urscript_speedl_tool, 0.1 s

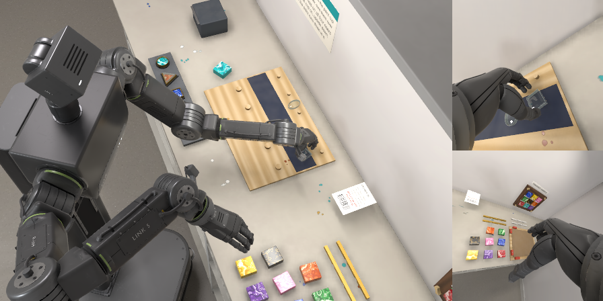R -16 1082 453, 0 100 0, 97 0 -24, 81, tips 13 -10 103, 18 89 104, 3 90 105, -11 90 102, -24 88 86. L 238 1495 919, 0 100 0, -79 0 -62, 43, tips 13 -11 105, 20 -67 105, 5 -67 105, -8 -34 55, -18 -32 50. Base. Camera 1531, -1 85 52, 100 2 0

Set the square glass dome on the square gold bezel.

speedl(in_tool([0.000, 0.000, 0.000, 0.00, 0.00, 0.00]), a=5) # right
rq_move(0) # right
set_thumb([0.000, 0.000, 0.000]) # right
set_index([0.000, 0.000, 0.000]) # right
set_middle([0.000, 0.000, 0.000]) # right
set_ring([0.000, 0.000, 0.000]) # right
set_little([0.000, 0.000, 0.000]) # right
speedl(in_tool([-0.001, -0.002, 0.036, 0.07, 0.01, 0.00]), a=5) # left
rq_move(132) # left
set_thumb([-0.001, -0.036, 0.000]) # left
set_index([0.000, 0.028, 0.000]) # left
set_middle([0.000, 0.031, 0.000]) # left
set_ring([0.000, 0.000, 0.000]) # left
set_little([0.000, 0.000, 0.000]) # left
set_base([0.000, 0.000, 0.00])
